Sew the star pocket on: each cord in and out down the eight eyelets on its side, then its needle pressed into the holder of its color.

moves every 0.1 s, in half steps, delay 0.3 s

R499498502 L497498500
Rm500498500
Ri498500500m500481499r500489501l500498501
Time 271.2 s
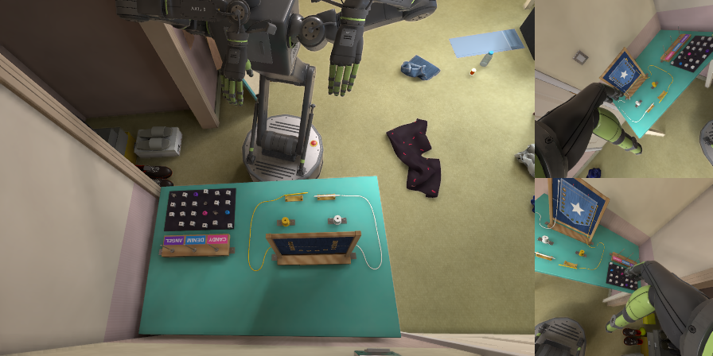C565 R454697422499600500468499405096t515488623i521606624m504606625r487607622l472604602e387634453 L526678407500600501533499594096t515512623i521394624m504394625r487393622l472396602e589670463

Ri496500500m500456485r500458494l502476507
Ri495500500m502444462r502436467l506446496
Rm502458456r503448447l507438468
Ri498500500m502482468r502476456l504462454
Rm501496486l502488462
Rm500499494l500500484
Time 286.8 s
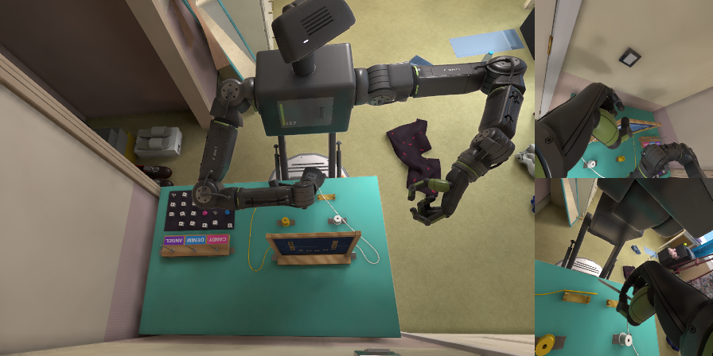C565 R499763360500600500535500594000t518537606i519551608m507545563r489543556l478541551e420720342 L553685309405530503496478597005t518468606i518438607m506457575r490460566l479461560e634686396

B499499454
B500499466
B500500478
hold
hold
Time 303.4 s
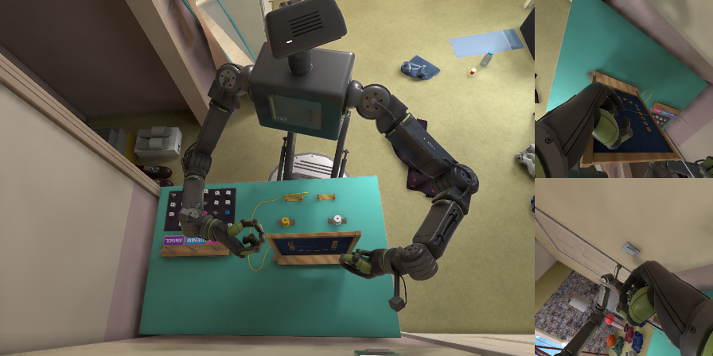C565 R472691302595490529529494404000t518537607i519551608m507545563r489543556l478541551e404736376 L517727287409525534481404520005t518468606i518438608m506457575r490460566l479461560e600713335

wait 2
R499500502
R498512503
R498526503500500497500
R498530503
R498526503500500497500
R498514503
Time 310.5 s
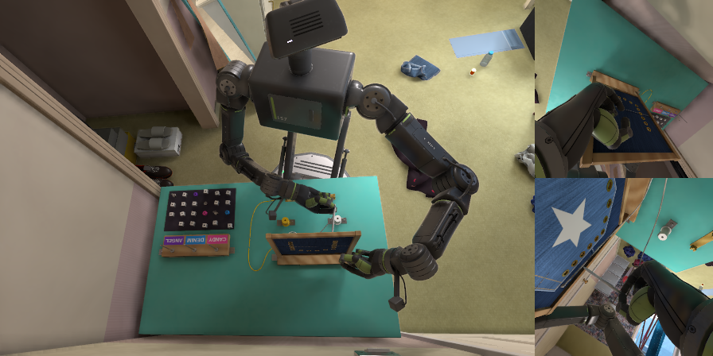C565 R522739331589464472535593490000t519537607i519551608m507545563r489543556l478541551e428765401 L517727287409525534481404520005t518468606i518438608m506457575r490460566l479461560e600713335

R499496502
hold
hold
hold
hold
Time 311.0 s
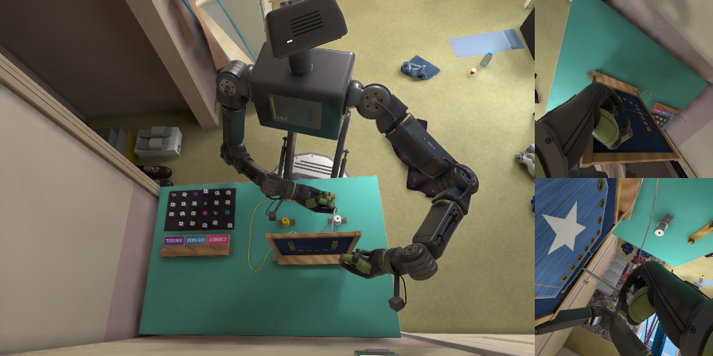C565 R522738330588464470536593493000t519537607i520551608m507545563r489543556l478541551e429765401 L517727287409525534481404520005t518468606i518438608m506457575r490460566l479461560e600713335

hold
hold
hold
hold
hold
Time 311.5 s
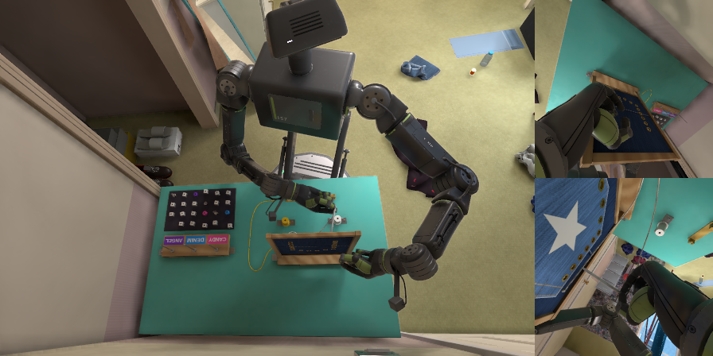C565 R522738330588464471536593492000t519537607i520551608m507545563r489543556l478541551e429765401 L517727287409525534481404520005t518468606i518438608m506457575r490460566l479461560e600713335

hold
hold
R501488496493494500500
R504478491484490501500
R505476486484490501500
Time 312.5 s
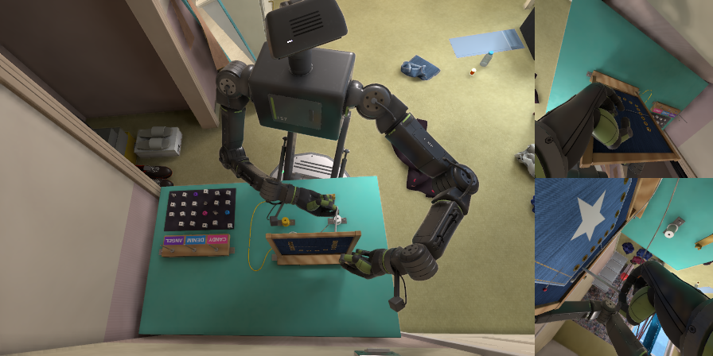C565 R523734327590462481536592485000t519537607i520551608m507545563r489543556l478541551e429762395 L517727287409525534481404520005t518468606i518438608m506457575r490460566l479461560e600713335

R511502478496524499500
R513502475493532500500
R510500475493534500500
R505498476494530501500
R494496471497520500500
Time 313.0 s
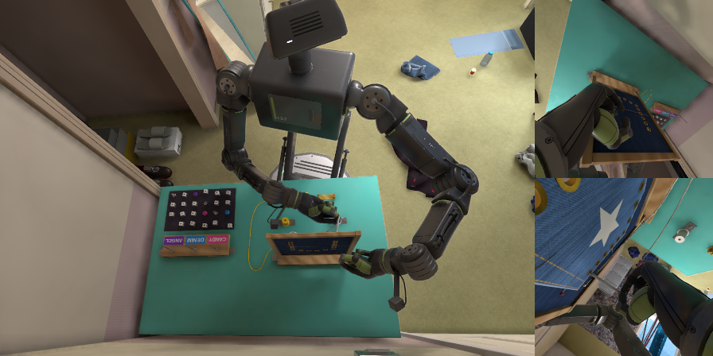C565 R524734321588461473534592479000t519537607i520551608m507545563r489543556l478541551e432763394 L517727287409525534481404520005t518468606i518438608m506457575r490460566l479461560e600713335

R484494467
R480494466500502500500
R482496470e486486475
R489496485
R497496498
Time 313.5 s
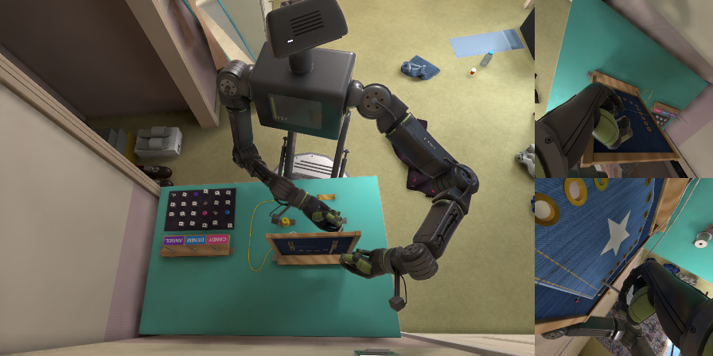C565 R524733312581460457528591469000t519537607i520551608m507545563r489543556l478541551e441765397 L517727287409525534481404520005t518468606i518438608m506457575r490460566l479461560e600713335

hold
hold
hold
hold
hold
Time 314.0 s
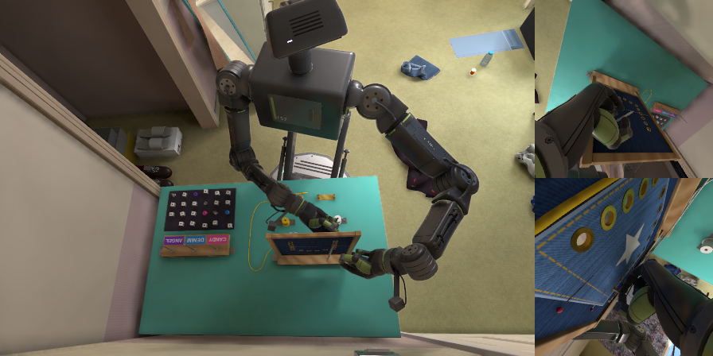C565 R522733307581460456528591469000t519537607i520551608m507545563r489543556l478541551e439763393 L517727287409525534481404520005t518468606i518438607m506457575r490460566l479461560e600713335

hold
hold
hold
hold
hold
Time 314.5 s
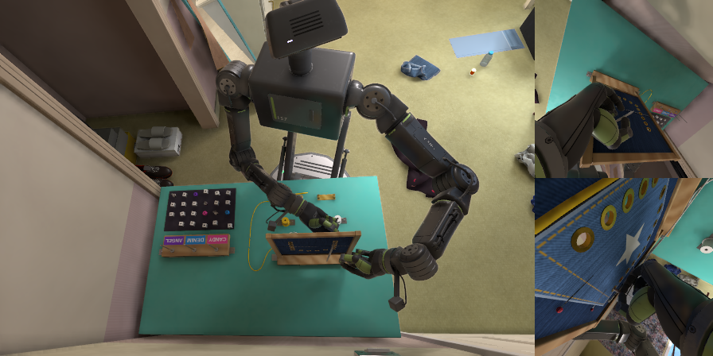C565 R522733307581460456528591469000t519537607i520551608m507545563r489543556l478541551e439763393 L517727287409525534481404520005t518468606i518438608m506457575r490460566l479461560e600713335

hold
L493508510
L486518517
L483522520
L482522519500502500500
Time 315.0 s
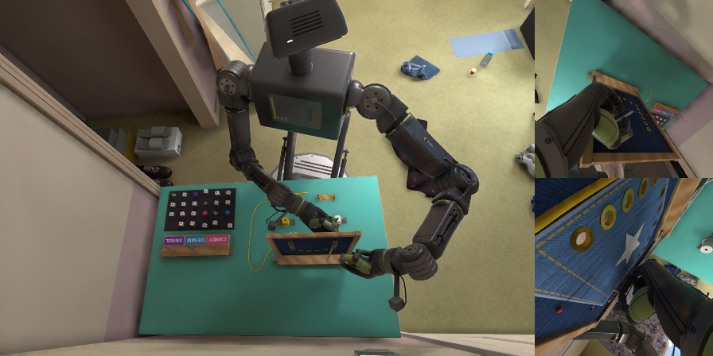C565 R522733307581460456528591469000t519537607i520551608m507545563r489543556l478541551e439763393 L517727287409525534481404520005t518468606i518438607m506457575r490460566l479461560e600713335

L483520517
L481512513
L479506512
L480504510
L488502506
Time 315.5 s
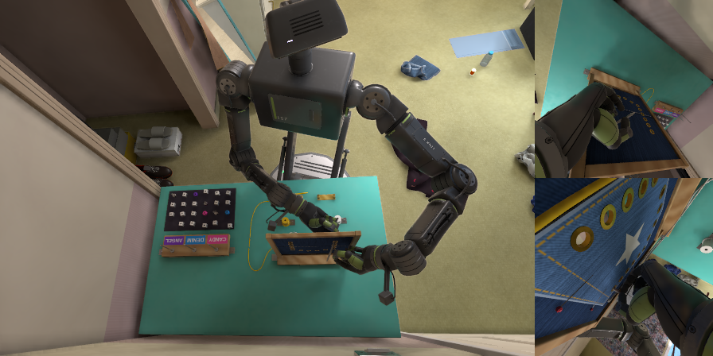C565 R522733307581460456528591469000t519537607i520551608m507545563r489543556l478541551e439763393 L513733291410525535481404520005t518468606i518438608m506457575r490460566l479461560e600716336

hold
hold
Lt500495500i501505500
hold
hold
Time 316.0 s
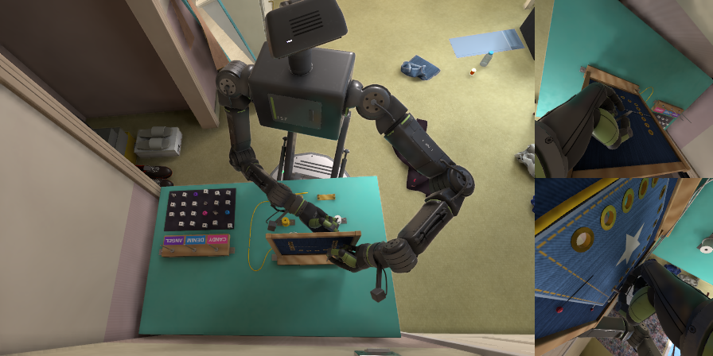C565 R522733307581460456528591469000t519537607i520551608m507545563r489543556l478541551e439763393 L510735293410525535481404520005t518468606i518438608m506457575r490460566l479461560e599717335

Li500505500
Lt500503500
Lt500504500i500505500
Lt500501499i500501499
Lt501495498i501504498m500500498r500499498l500500499
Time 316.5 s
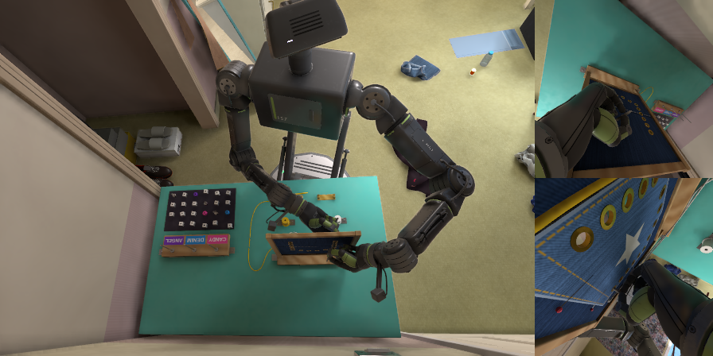C565 R522733307581460456528591469000t519537607i520551608m507545563r489543556l478541551e439763393 L510735293410525535481404520000t518463607i519444608m506457575r490460566l479461560e599717335

Lt501490496i502507496m500500497r500500497l501500497
Lt501490495i502508495m500500497
Lm500500497r500500497l501499497
Lt500490495i499509494m500500497r500500497l501500497
Lt500491496m500500497
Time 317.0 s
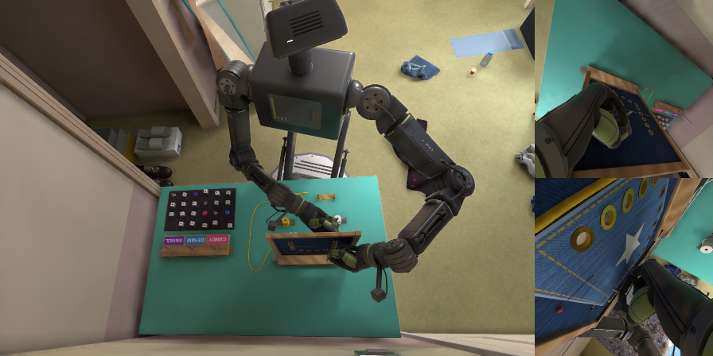C565 R522733307581460456528591469000t519537607i520551608m507545563r489543556l478541551e439763393 L510735293410525535481404520000t518463606i521448608m507457572r490460564l479461558e599717335

Lm500500497r500500497l500500498
Lm500500497l500500498
hold
Lt502491496m500500497r500499497l500499498
Rt500508495i501494495m500500503r500499502l500499501
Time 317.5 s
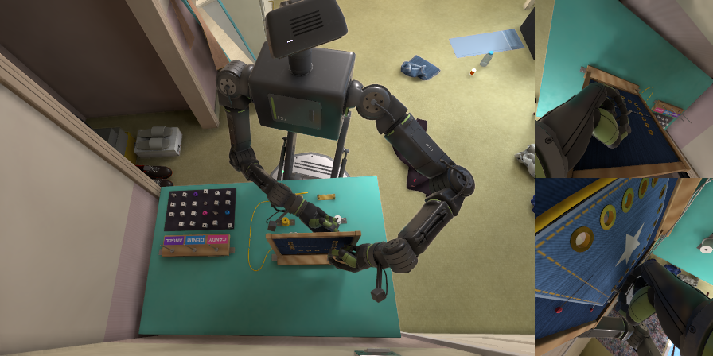C565 R522733307581460456528591469000t519537607i520551608m507545563r489543556l478541551e439763393 L510735293410525535481404520000t517462605i521448608m507456567r490460560l479461554e599717335

Rt499501498i500503498m500499506r500499504l501498505
Rt498496499i498509499m500501508r501497507 Lm500499498r500499499l500499499
Rt498494500i498510500m500500506r500498508
Ri498509501m500500506r500499505l500500502
Ri499503501m500500502r500501503l500500502 Li500509493r499499499l500499499
Rm500500502r500500501
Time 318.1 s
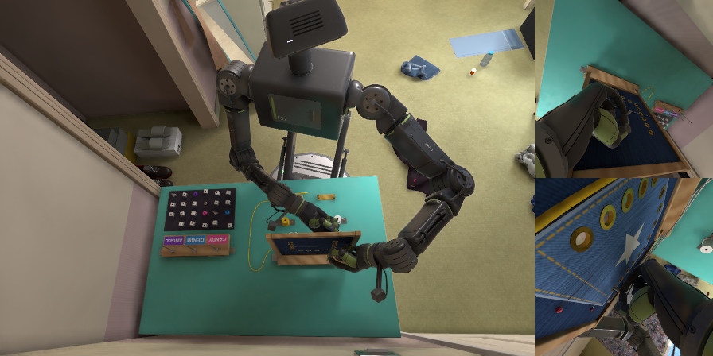C565 R522733307581460456528591469000t518536606i519557607m507545569r490540561l479539555e439763393 L510735293410525535481404520000t517462606i521448608m507456563r490459557l478459551e599717335

Rt500501500i500499500m500499501r500500501l501500502
hold
R497498505l500500502
R486504510l500500501
R477510515 L497496500
R473514527 L488496486t503492496r500499500
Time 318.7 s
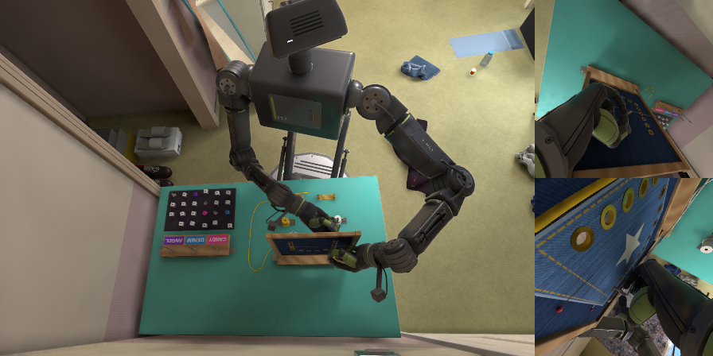C565 R522733307581460456528591469006t517532607i518562608m507543574r490540566l479539558e439763393 L510735293410525535481404520000t517462605i521448608m507455563r490458556l478458551e599717335

R475514539497500500500t500499500 L480494469
R471512543493498503500 L475488455497500500500
R466504544485492507500 L479480453494502505500
R458494541475486511500 L495464469485504514500
R453484538467482516500 L513446489474508523500
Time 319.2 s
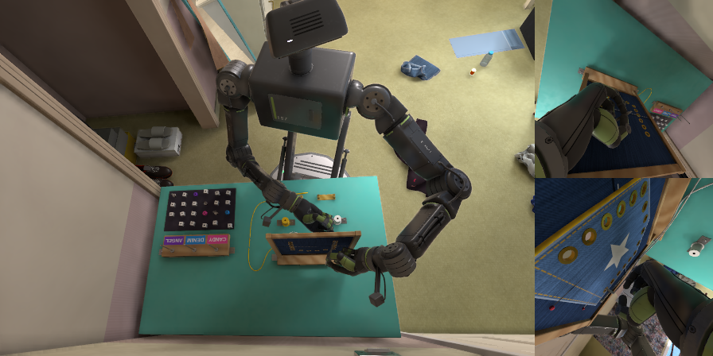C565 R517736313581460456528591468005t517533606i518562608m507543574r490540566l478539559e434765400 L508735289410525535481404520000t518462605i521448608m507455563r490457556l478458550e596717333

R450478536462480519500e406462497 L529430504465510532500
R447476533459480520500e406454494 L535418510462512537500
R446474530457478519500e415452498 L537414514459512537500
R444474527457478519500 L537416517459512537500
R444474524458478521500 L537418521460514538500
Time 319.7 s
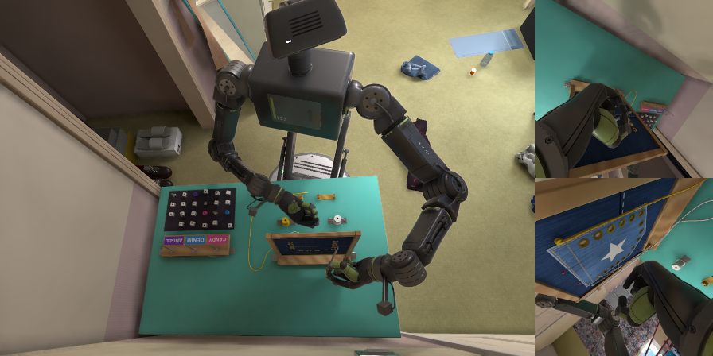C565 R506735324590462477522584450006t517532606i518562608m507543574r490540566l478539559e415761404 L508723282408516537498407537000t518462605i521448608m507455563r490457556l478458550e596717333

R447474523458478521500 L536420526460514538500
R449474520459480520500 L538422530459514540500e525508530
R453478518463482518500 L537426534458514539500e517514527
R465482514471486514500 L535436537459512537500
R475486507480490508500 L531448539460512538500
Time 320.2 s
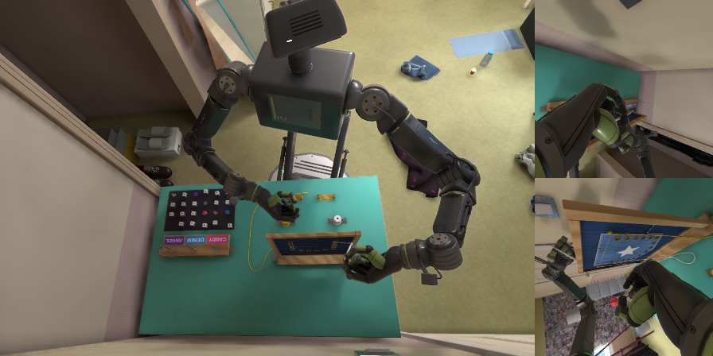C565 R490729333597480511521561423006t517532606i518562608m507543574r490540566l478539559e393747406 L520698287411498546537437568000t519462606i521448607m507455563r490457556l478458550e607718343

R487494505489494505500 L521476540464514536500
L512500535469512530500
L500520527479508519500
L494530518487504511500
L493520510
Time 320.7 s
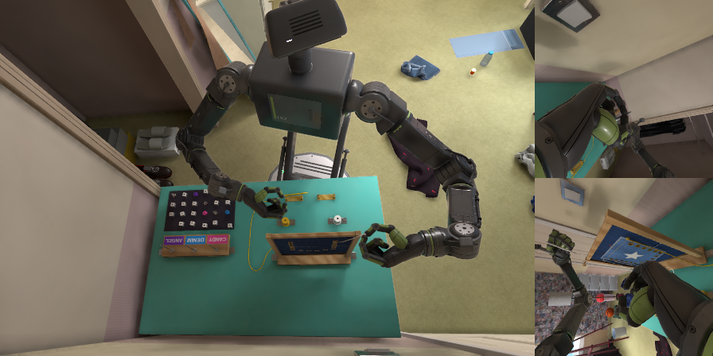C565 R483726336597493523523546415006t517532606i518562608m507543574r490540566l478539559e391744406 L528685297420487559560481578000t519462606i521448607m507455563r490457556l478458550e605729349

L497506505499502502500
L498498503
R499498502 Lt503492497i500510493
hold
hold
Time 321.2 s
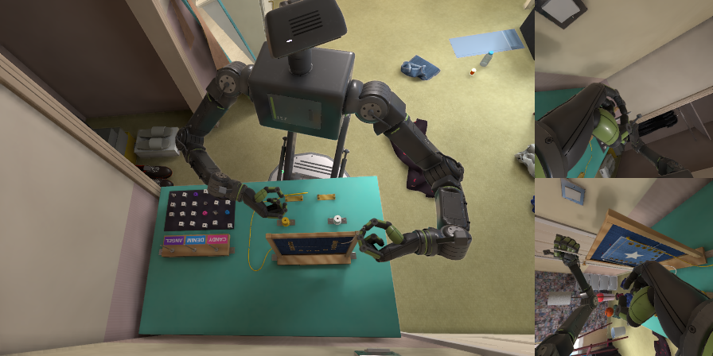C565 R483726336597493523523546415006t517532607i518562608m507543574r490540566l478539559e391744406 L528690300423486562563493577000t519462606i521448607m507455563r490457556l478458550e603734351

hold
hold
hold
hold
hold
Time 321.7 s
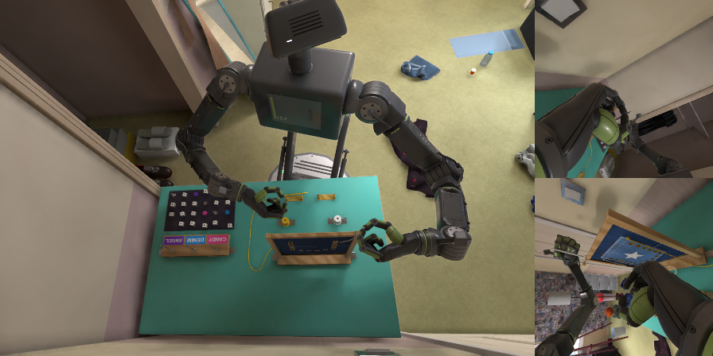C565 R483726335597493523523547415006t517532606i518562608m507543574r490540566l478539559e391744406 L528690300423486562563493577000t519462606i520448608m507455563r490457556l478458550e603734351

hold
hold
L498500503495500497500
L495500504491500496500
L493500503489500495500
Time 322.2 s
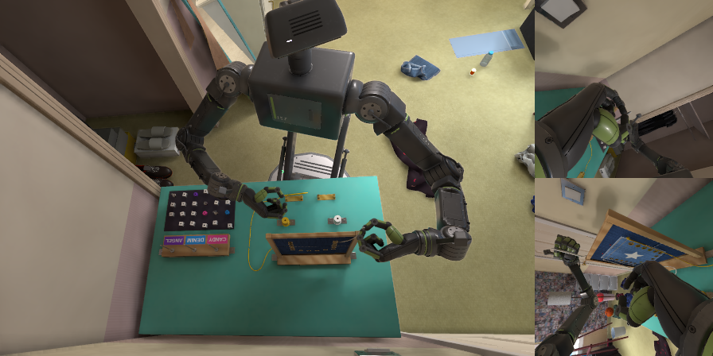C565 R483726335597493523523547415006t517532606i518562608m507543574r490540566l478539559e391744406 L528690300423486562563492577000t519462606i520448608m507455563r490457556l478458550e603734351

L495502504491500496500
L497500508494500498500
L498498513
L498498516
L498500513
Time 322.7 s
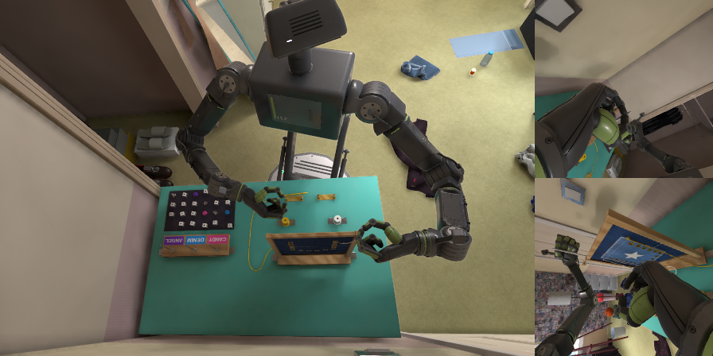C565 R483726335597493523523547415006t517532606i518562608m507543574r490540566l478539559e391744406 L527691300423493563563496577000t519462606i520448608m507455563r490457556l478458550e603733350

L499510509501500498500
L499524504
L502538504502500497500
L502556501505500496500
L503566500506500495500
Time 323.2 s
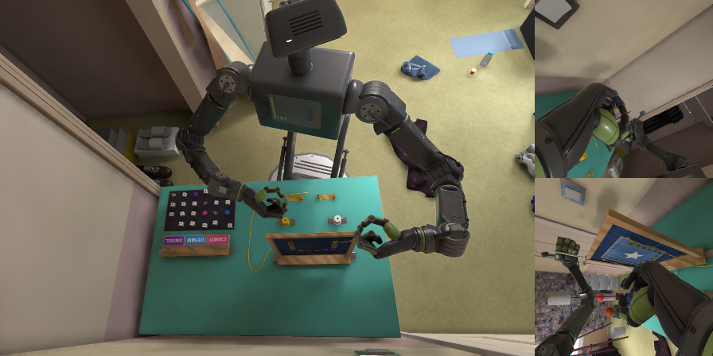C565 R483726336597493523523547415006t517532606i518562608m507543574r490540566l478539559e391744406 L527692302422494563563496577000t519462606i520448608m507455563r490457556l478458550e604734352

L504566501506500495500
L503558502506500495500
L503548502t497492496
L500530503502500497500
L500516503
